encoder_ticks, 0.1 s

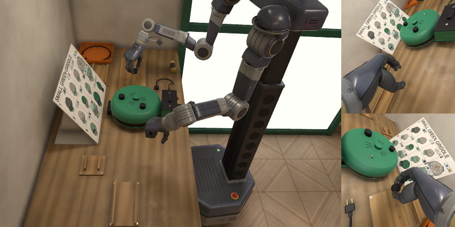R joints -3 18 25 83 25 -82 -63, 504 -228 134, 1 0 -100, 76 65 0, 20, tips 15 30 124, 24 65 125, 6 64 125, -10 42 56, -22 42 51. L joints 23 15 5 91 34 -93 -67, 456 278 163, 0 0 -100, -72 70 0, 41, tips 15 -19 125, 24 -74 125, 6 -75 125, -10 -40 66, -21 -39 59. Torso joints 742. Base. Camera 613 1087 1092, -17 -70 -69, -98 17 8
2015,2253,2337,2997,2335,1115,1332,20,15,30,124,24,65,125,6,64,125,-10,42,56,-22,42,51,2314,2219,2106,3088,2433,991,1288,41,15,-19,125,24,-74,125,6,-75,125,-10,-40,66,-21,-39,59,742,0,0,2048

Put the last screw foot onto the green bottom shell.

2045,2322,2296,2954,2365,970,1177,5,16,40,121,23,59,123,6,59,123,-10,43,56,-21,42,51,2315,2219,2106,3088,2433,991,1288,41,15,-19,124,24,-75,125,6,-74,126,-10,-40,66,-21,-39,60,742,0,0,2048
